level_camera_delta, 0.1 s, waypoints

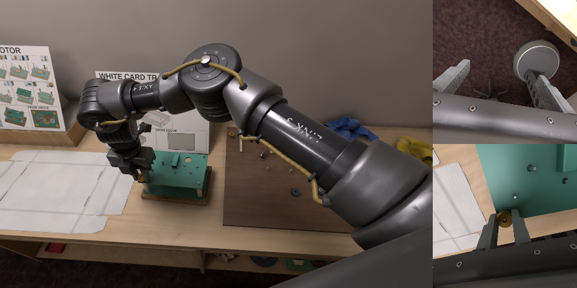R -228 539 348, 0 100 0, 99 0 -11, 23. L -510 342 23, 0 100 0, 96 0 29, 110. Base. Head -17 48. Camera 653, 0 75 67, 100 0 0

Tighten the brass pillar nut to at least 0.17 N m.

R499499500500535500494 L500500500 B500500500 E496501
